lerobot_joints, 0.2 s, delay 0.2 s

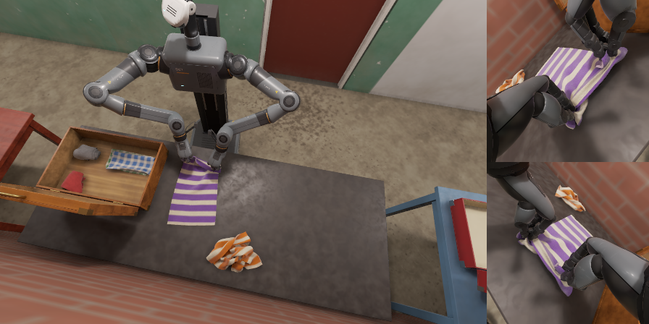R joints 80 57 -105 135 28 -63 101, 438 -18 851, -6 2 -100, 96 28 -6, 0, tips 18 41 123, 24 55 126, 6 53 125, -13 48 121. L joints 58 74 -93 133 24 -49 77, 454 116 813, -7 0 -100, -92 38 7, 0, tips 15 -39 124, 24 -51 125, 6 -54 126, -13 -47 121. Torso joints 619. Base. Camera 930 286 1999, -39 -1 -92, -9 100 3
{"right_j1.pos": 79.7, "right_j2.pos": 57.4, "right_j3.pos": -105.0, "right_j4.pos": 134.9, "right_j5.pos": 28.3, "right_j6.pos": -62.7, "right_j7.pos": 100.6, "right_grip.pos": 0, "right_thumb_x.pos": 18.1, "right_thumb_y.pos": 40.6, "right_thumb_z.pos": 122.8, "right_index_x.pos": 24.2, "right_index_y.pos": 55.2, "right_index_z.pos": 126.3, "right_middle_x.pos": 5.6, "right_middle_y.pos": 53.0, "right_middle_z.pos": 125.4, "right_ring_x.pos": -12.6, "right_ring_y.pos": 47.8, "right_ring_z.pos": 121.3, "left_j1.pos": 57.7, "left_j2.pos": 74.2, "left_j3.pos": -93.0, "left_j4.pos": 133.3, "left_j5.pos": 23.6, "left_j6.pos": -49.0, "left_j7.pos": 77.3, "left_grip.pos": 0, "left_thumb_x.pos": 14.9, "left_thumb_y.pos": -39.2, "left_thumb_z.pos": 123.7, "left_index_x.pos": 23.8, "left_index_y.pos": -51.3, "left_index_z.pos": 125.2, "left_middle_x.pos": 5.6, "left_middle_y.pos": -54.3, "left_middle_z.pos": 125.7, "left_ring_x.pos": -12.6, "left_ring_y.pos": -47.3, "left_ring_z.pos": 121.3, "t1.pos": 618.9, "forward.pos": 0.0, "left.pos": 0.0, "turn_left.pos": 0.0}

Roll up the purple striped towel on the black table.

{"right_j1.pos": 79.7, "right_j2.pos": 56.4, "right_j3.pos": -104.3, "right_j4.pos": 131.8, "right_j5.pos": 37.4, "right_j6.pos": -58.5, "right_j7.pos": 96.1, "right_grip.pos": 0, "right_thumb_x.pos": 23.1, "right_thumb_y.pos": 78.0, "right_thumb_z.pos": 100.7, "right_index_x.pos": 21.9, "right_index_y.pos": 23.6, "right_index_z.pos": 110.3, "right_middle_x.pos": 5.6, "right_middle_y.pos": 39.6, "right_middle_z.pos": 118.0, "right_ring_x.pos": -12.2, "right_ring_y.pos": 48.0, "right_ring_z.pos": 120.9, "left_j1.pos": 59.7, "left_j2.pos": 72.9, "left_j3.pos": -94.2, "left_j4.pos": 131.9, "left_j5.pos": 33.5, "left_j6.pos": -49.0, "left_j7.pos": 73.1, "left_grip.pos": 0, "left_thumb_x.pos": 23.3, "left_thumb_y.pos": -80.7, "left_thumb_z.pos": 99.5, "left_index_x.pos": 21.9, "left_index_y.pos": -24.6, "left_index_z.pos": 111.1, "left_middle_x.pos": 5.6, "left_middle_y.pos": -39.2, "left_middle_z.pos": 117.8, "left_ring_x.pos": -12.6, "left_ring_y.pos": -47.7, "left_ring_z.pos": 121.3, "t1.pos": 618.9, "forward.pos": 0.0, "left.pos": 0.0, "turn_left.pos": 0.0}
